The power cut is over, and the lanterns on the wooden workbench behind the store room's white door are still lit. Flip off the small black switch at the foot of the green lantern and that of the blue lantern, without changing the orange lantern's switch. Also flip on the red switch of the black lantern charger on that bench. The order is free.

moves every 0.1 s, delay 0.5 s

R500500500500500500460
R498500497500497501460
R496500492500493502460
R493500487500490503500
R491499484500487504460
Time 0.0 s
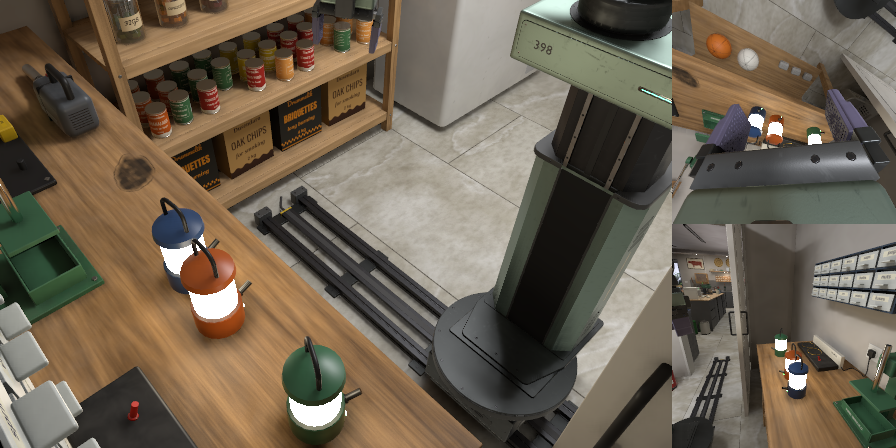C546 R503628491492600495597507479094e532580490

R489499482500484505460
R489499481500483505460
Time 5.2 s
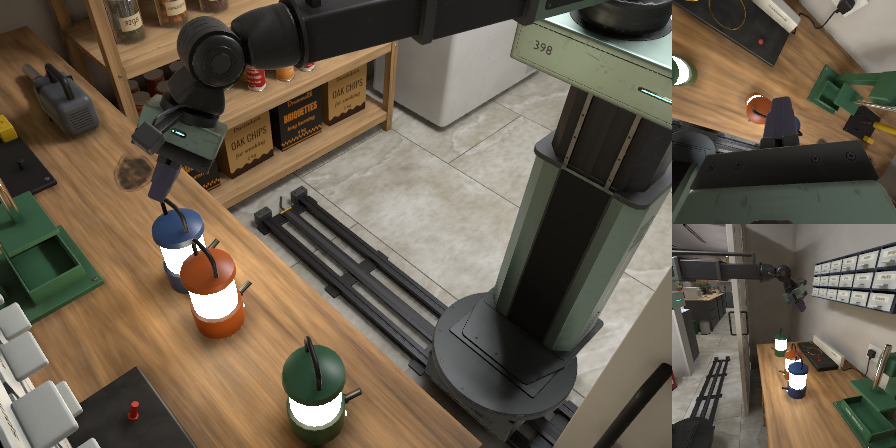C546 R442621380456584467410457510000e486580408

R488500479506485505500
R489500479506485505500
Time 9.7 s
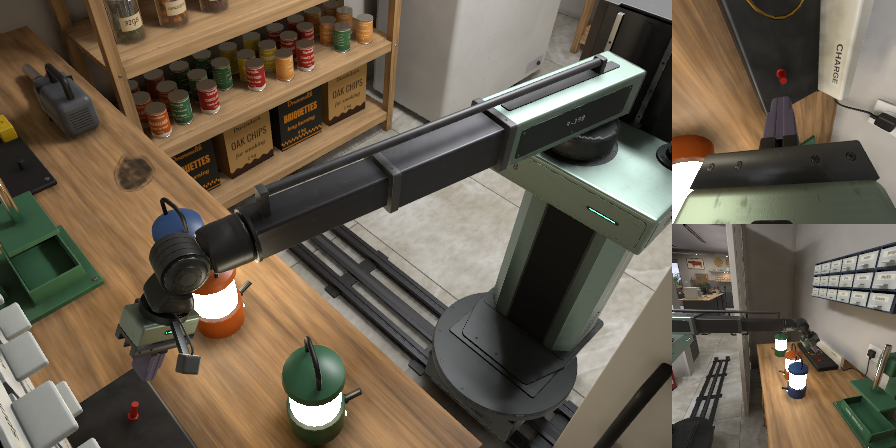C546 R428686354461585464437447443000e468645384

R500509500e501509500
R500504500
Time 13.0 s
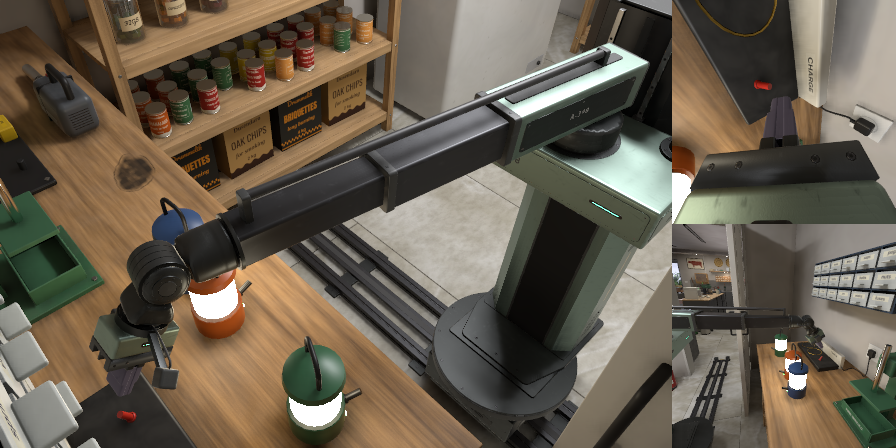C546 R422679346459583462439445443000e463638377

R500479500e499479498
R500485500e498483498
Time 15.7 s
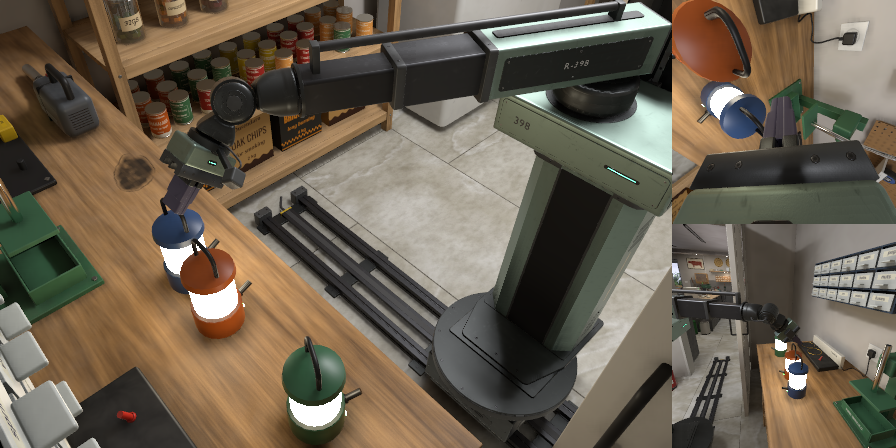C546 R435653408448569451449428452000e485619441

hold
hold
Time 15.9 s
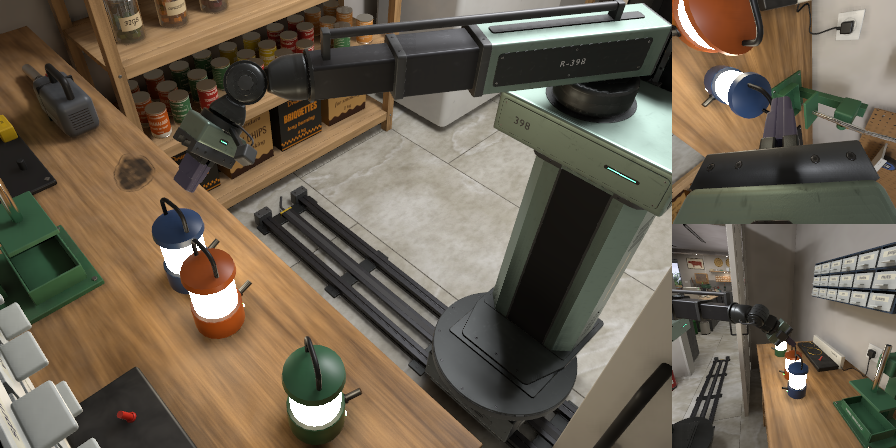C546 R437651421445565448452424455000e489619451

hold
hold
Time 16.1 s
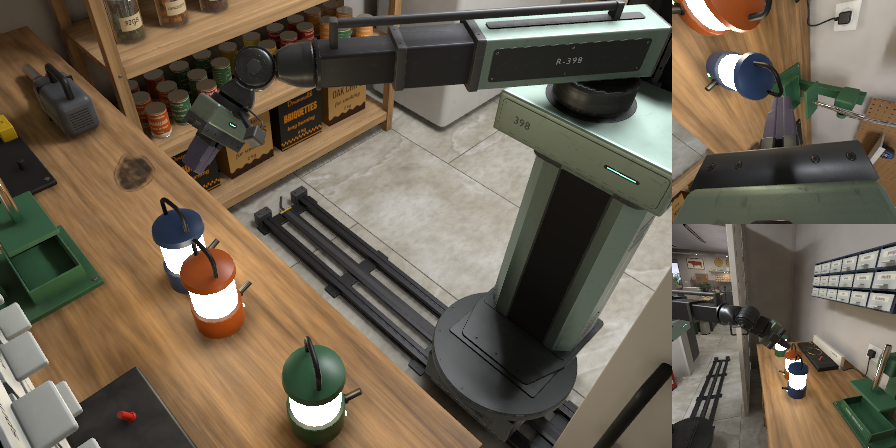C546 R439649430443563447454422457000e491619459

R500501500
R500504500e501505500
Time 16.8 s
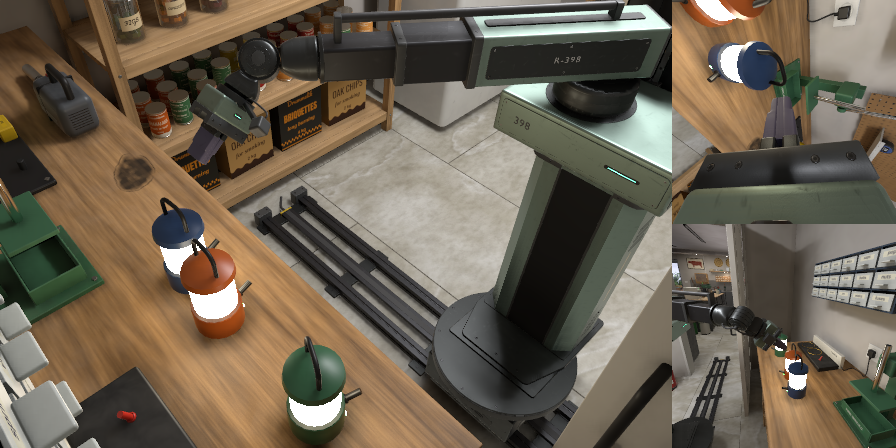C546 R440649434443562446455422457000e492619463

R500525500499500501500e500521499
R500525500e500521499
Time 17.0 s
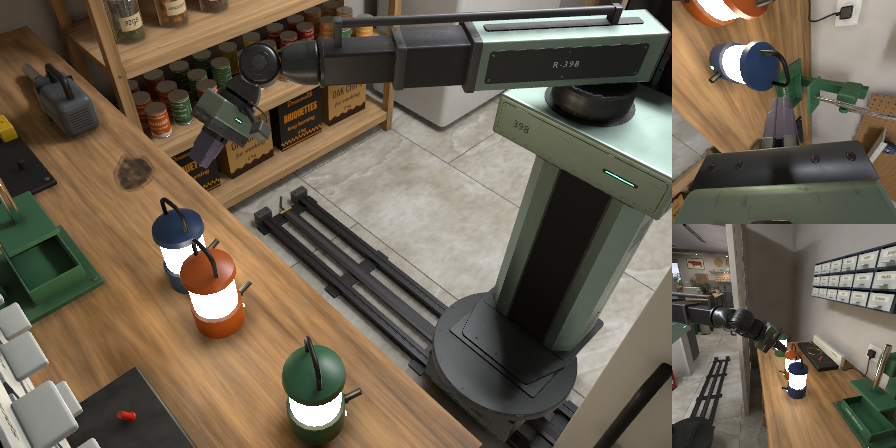C546 R440652434443562446455422458000e492621463

R500524500e500521499
R500525500e500521499
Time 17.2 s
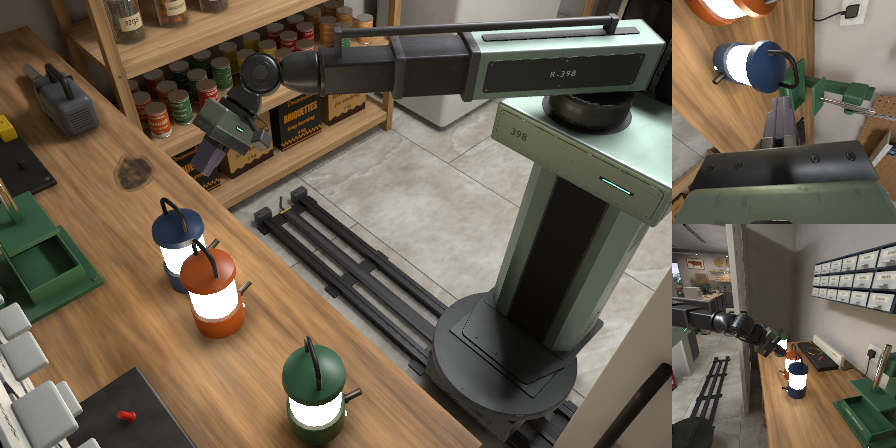C546 R440657434443562446455422457000e492625463

R500525500e500521499
R500526500e500521499
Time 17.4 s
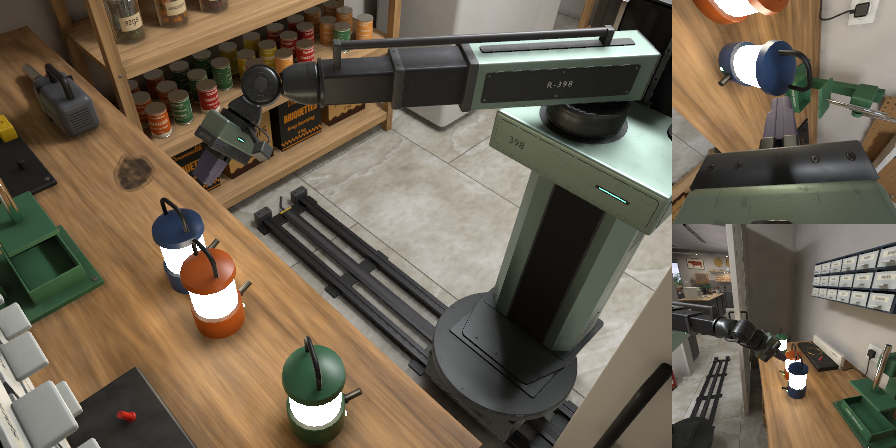C546 R440661434444563447454423457000e492630462

R500524500e500521500
R500525500e500521500
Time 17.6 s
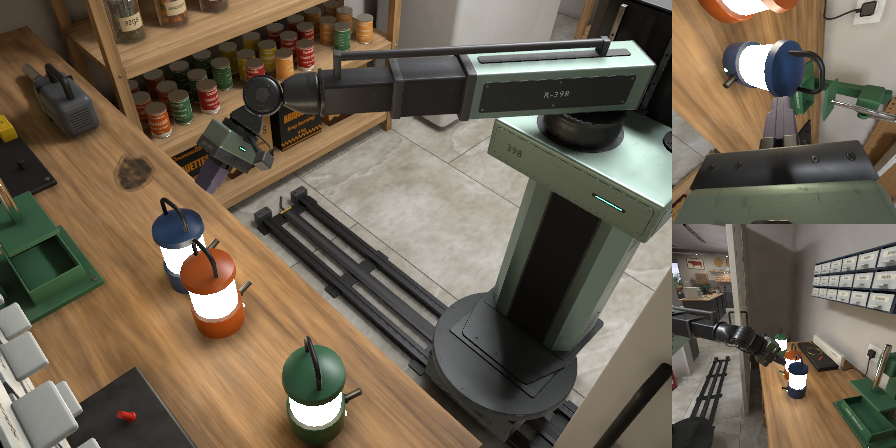C546 R440666434444563447454422457000e492635462

R500525500e500521500
R500525500e500521499
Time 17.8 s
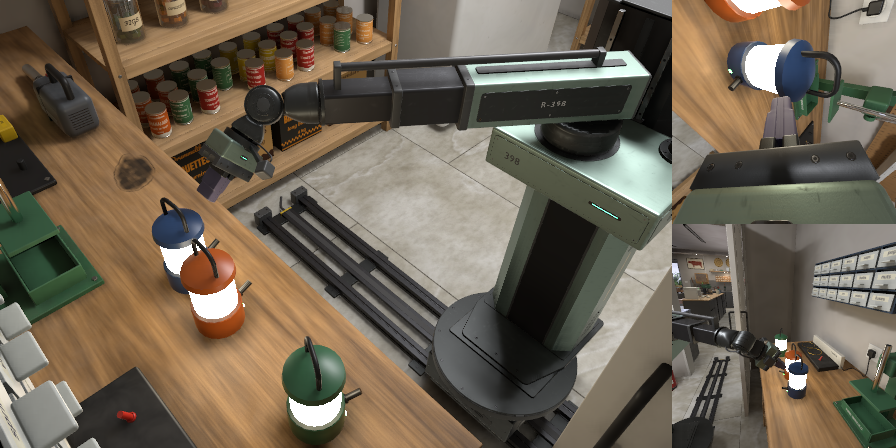C546 R440672434443563447454422457000e492640462

R500525500e500521500
R500523500e501521500
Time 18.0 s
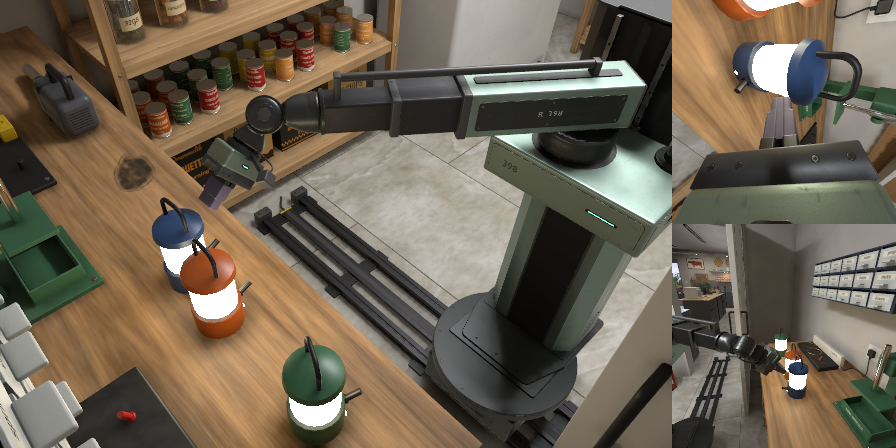C546 R440676434444563447454422457000e492645462

R500518500e502521501
R500511500e502513501
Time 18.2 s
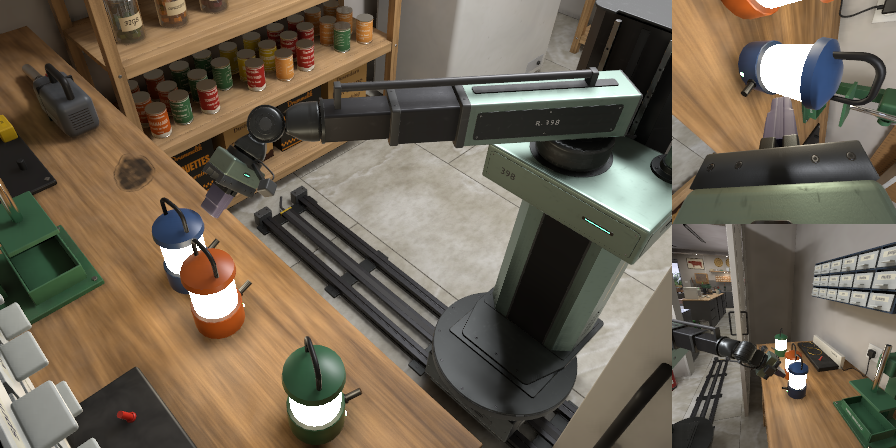C546 R440682434444563447454422457000e492650462

hold
hold
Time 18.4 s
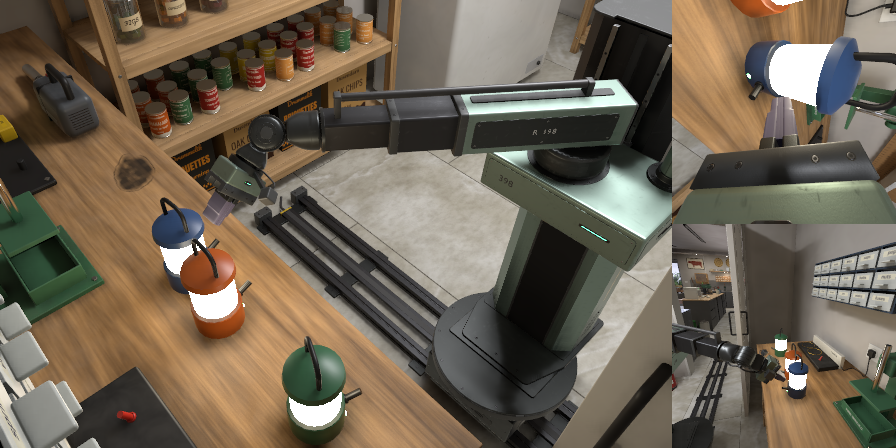C546 R440686434444563447454422457000e492655462

hold
hold
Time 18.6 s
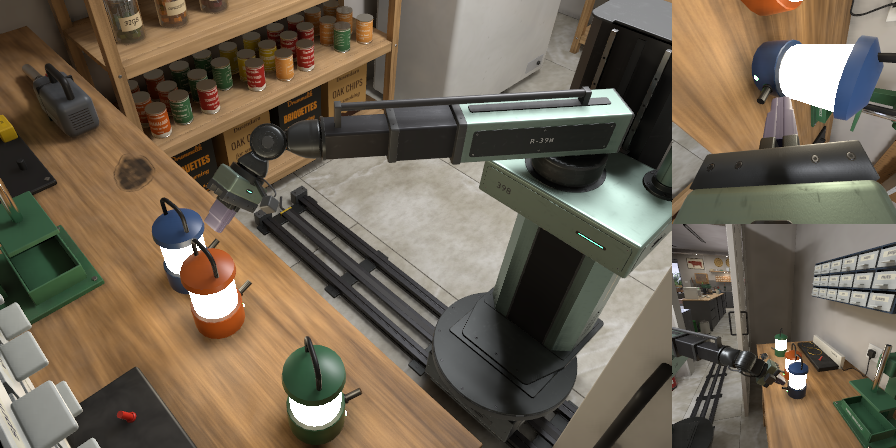C546 R440692434443562446455422457000e492660462

R501505499503502497500
R501510497505503495500
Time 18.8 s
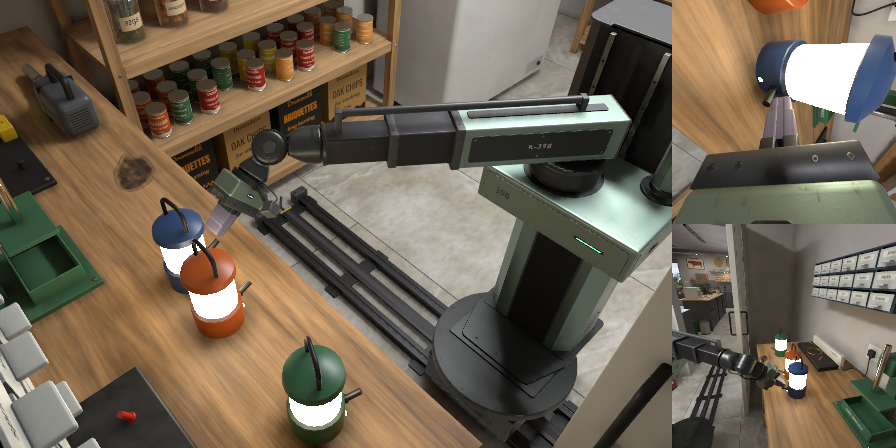C546 R440694434443562446455421458000e493664463

R501512498506501493500
R501513501507500492500
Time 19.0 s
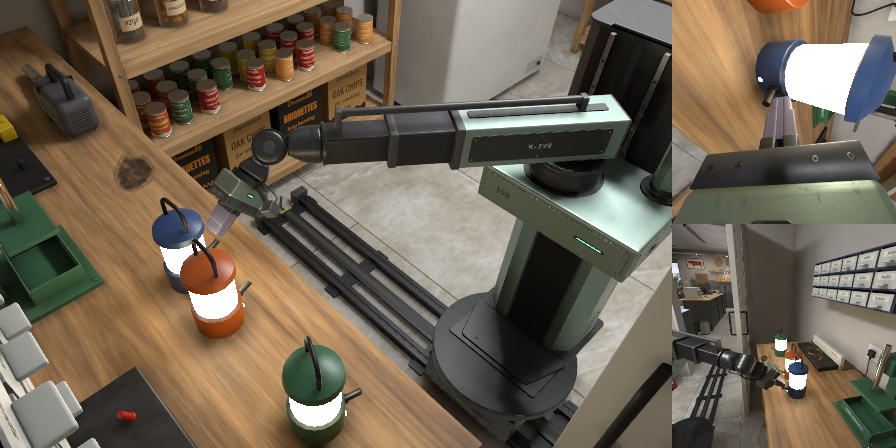C546 R440694434443562446455421458000e493664463

R502514502508500492500
R502513502508500492500
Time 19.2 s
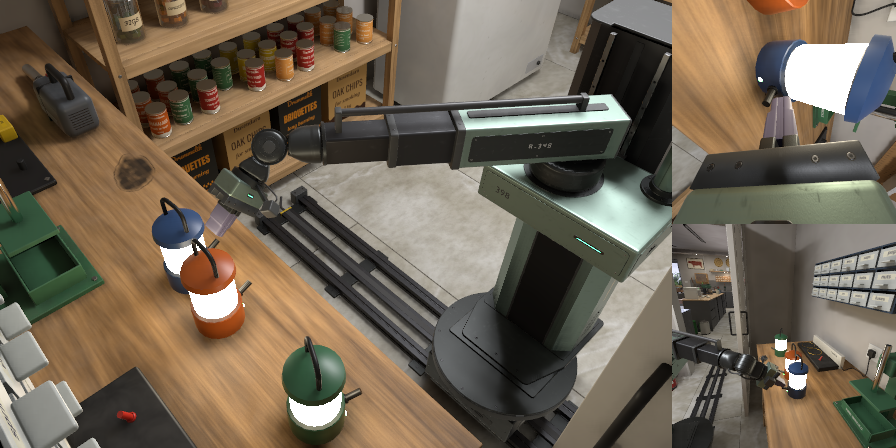C546 R440694434443562446455421458000e493664463

R501508501504500495500
R500503500501500498500
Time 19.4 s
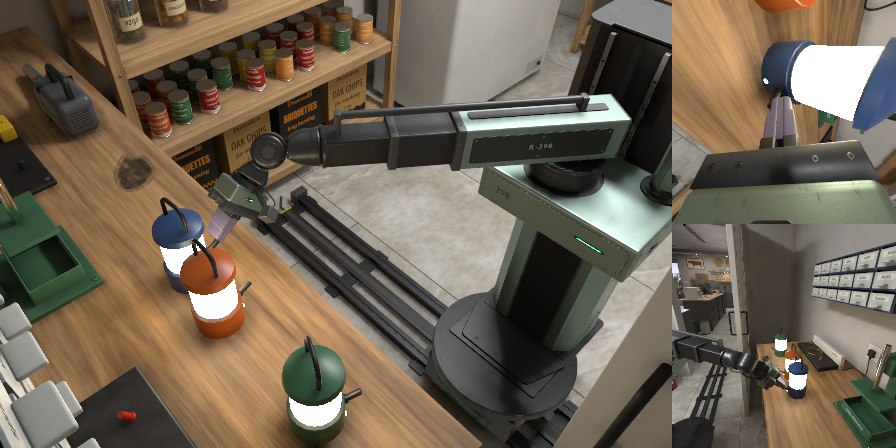C546 R440696433445567451450426455000e492664461

R500501500
hold
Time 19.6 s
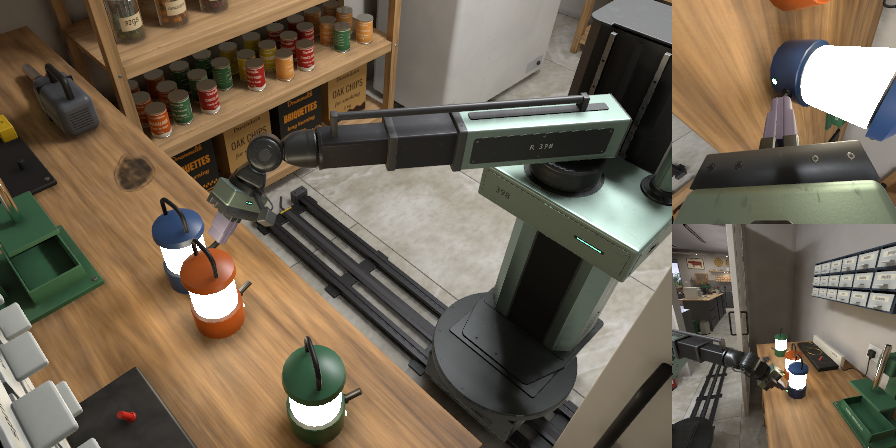C546 R441698434448572453447430452000e490664459

R501499500
R504496501497500503500
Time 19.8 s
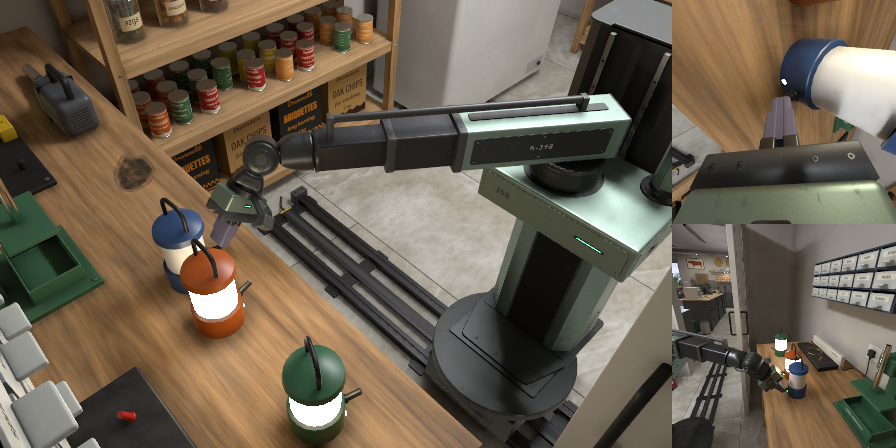C546 R441702434453578459442437448000e489664458

R507491502494500506500
R511485501492500510500
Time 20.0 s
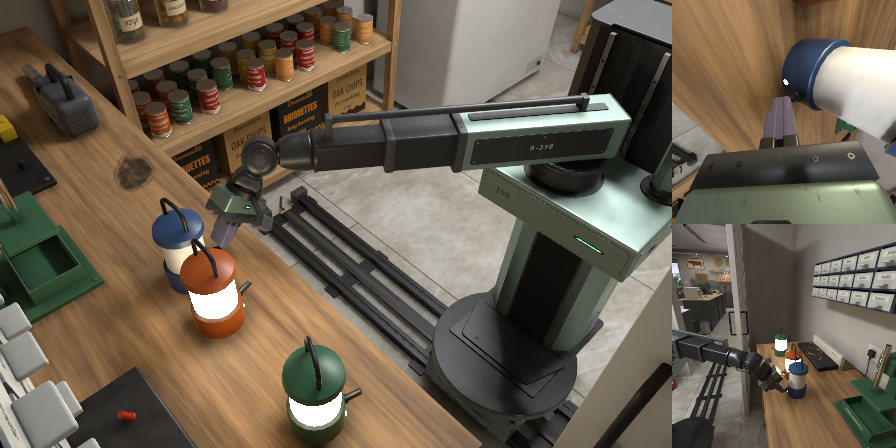C546 R441702434454579459441438447000e488664457

R515482499490500512500
R524484488491502510500
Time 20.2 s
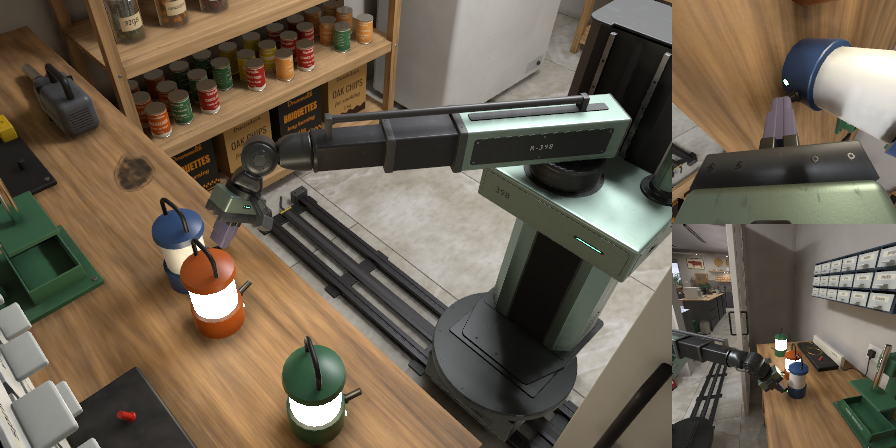C546 R441702434454579459442438447000e488664457

R530488475494504507500
R533493466497505503500
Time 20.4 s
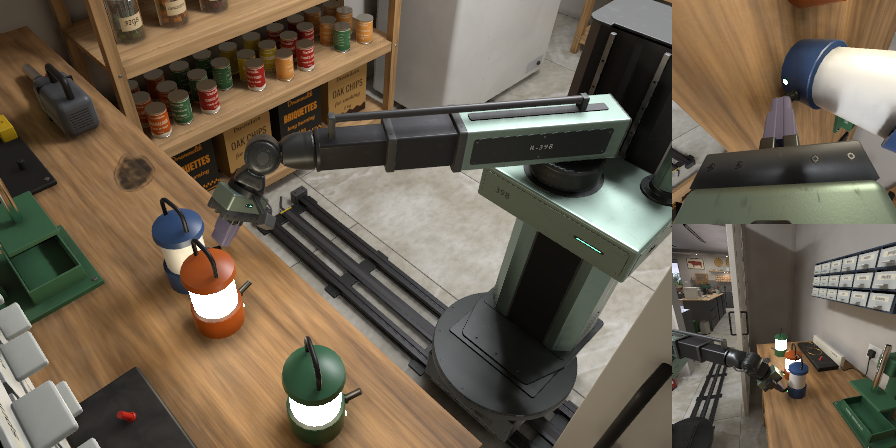C546 R442701434453577457443436448000e490664458

R533498462499506501500
R533500461500506500500
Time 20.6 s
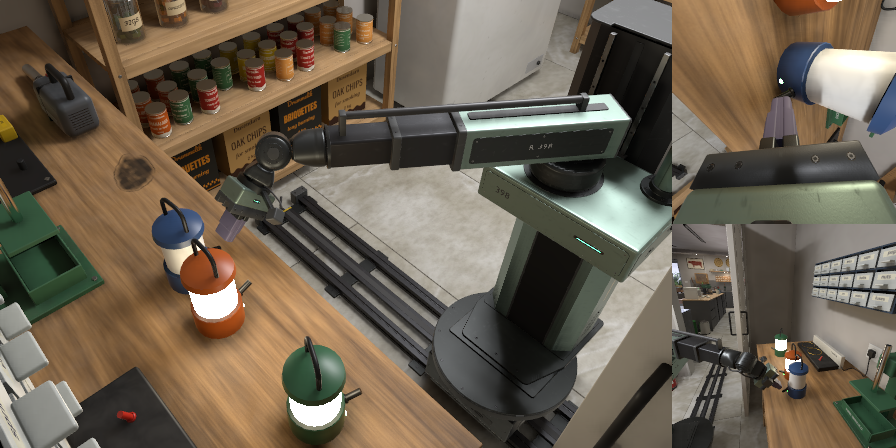C546 R445697435446569452449427454000e494664460

R533500461500505500500
R533500461500505500500
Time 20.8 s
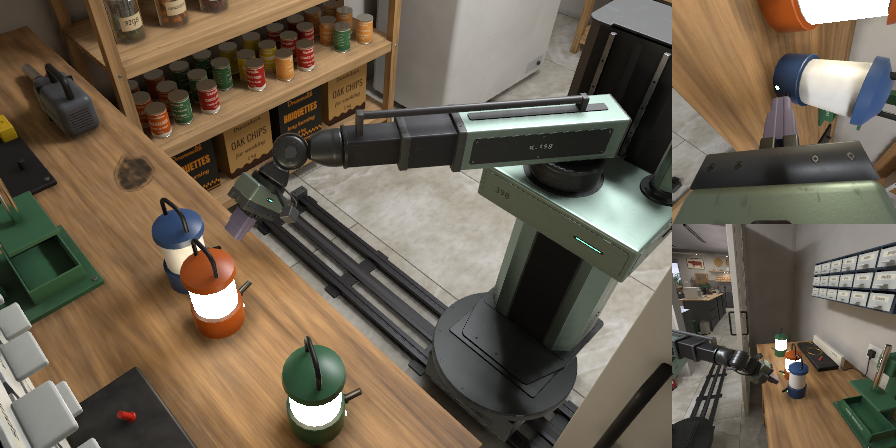C546 R451694431440562449453421460000e502664460

R533500460500506500500
R533500460500506500500
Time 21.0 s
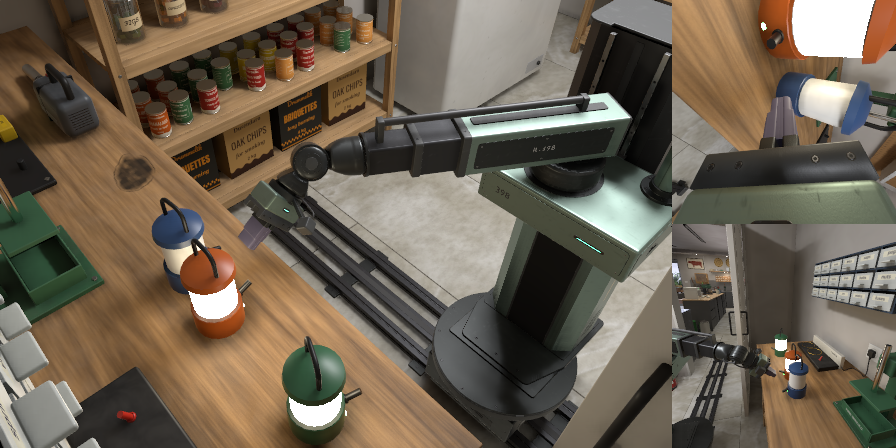C546 R458693423437560450453420463000e511664454

R533499460499505500500
R533499461499505500500
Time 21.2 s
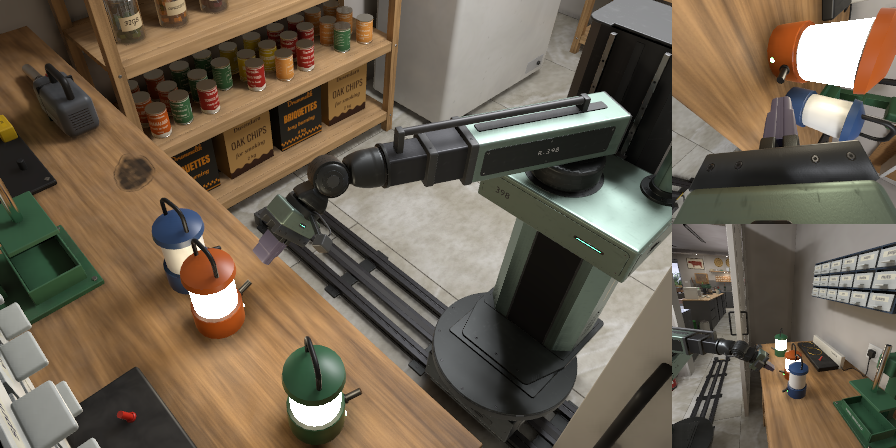C546 R466693414435560454451420465000e520664446

R532499461500506500500
R532499461500506500500
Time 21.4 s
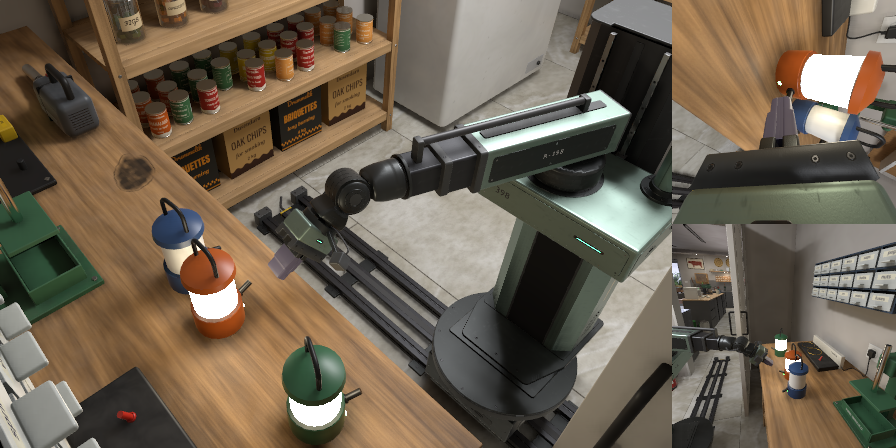C546 R474693406433560457450420467000e527664439

R532499461499505500500
R530499462499505500500
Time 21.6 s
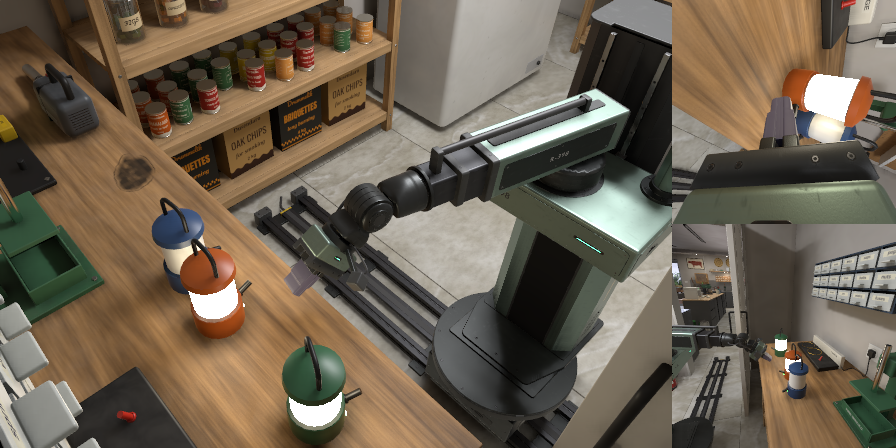C546 R481693397431560460449420469000e535664430

R527500462500504500500
R521501463500503499500
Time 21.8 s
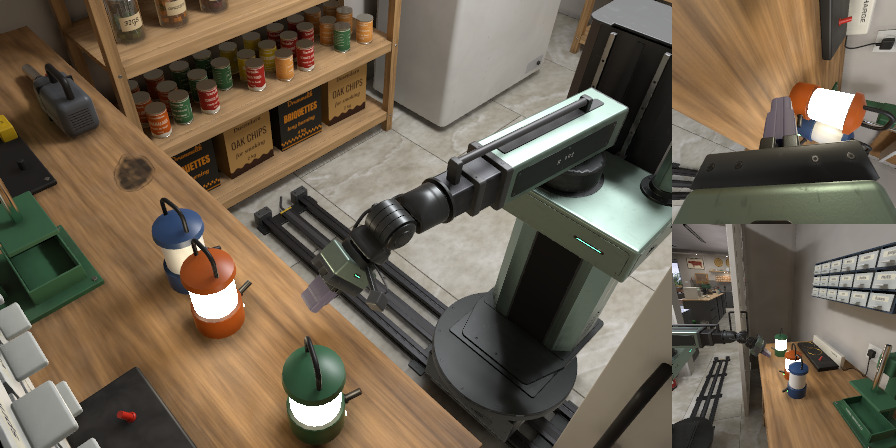C546 R489693388429559463448420472000e542664423

R514503465500501498500
R508503470501500498500
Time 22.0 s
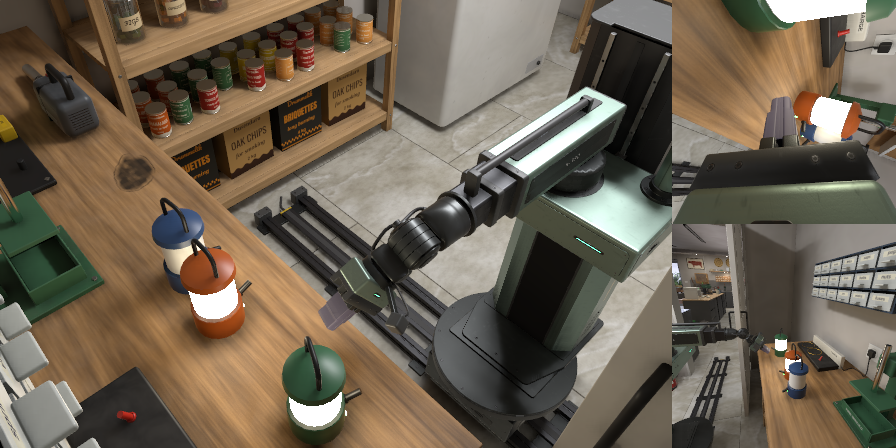C546 R494692381427559465447419474000e549664415

R505503477501500498500
R503502488
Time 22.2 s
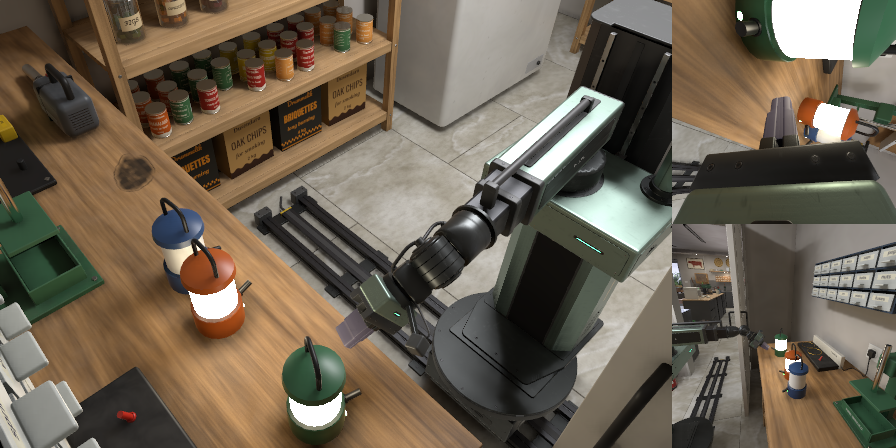C546 R503692371425559468446419477000e555664407

R501501497
R500500500
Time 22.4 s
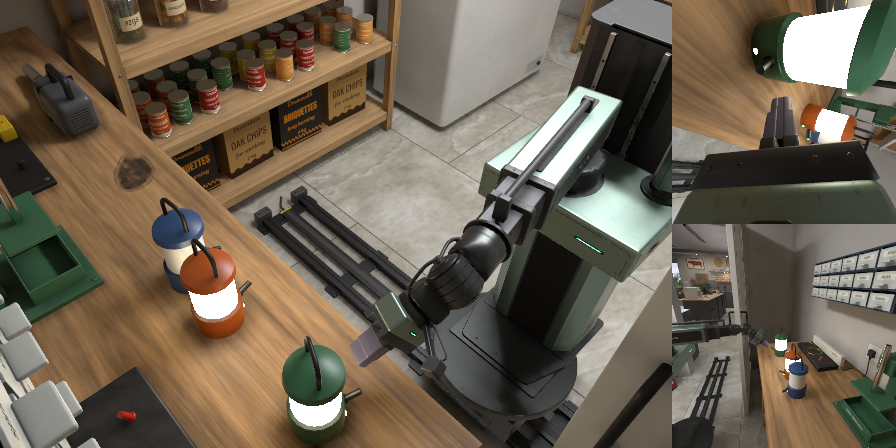C546 R508693363425559470445419478000e559664399

hold
R499501500500500499500
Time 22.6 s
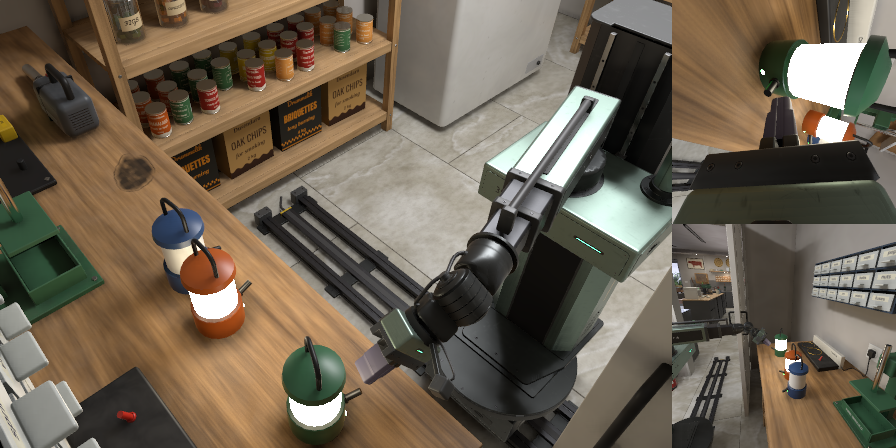C546 R509693358426560471444420477000e559664392

R496505499501500496500
R492510497503499493500
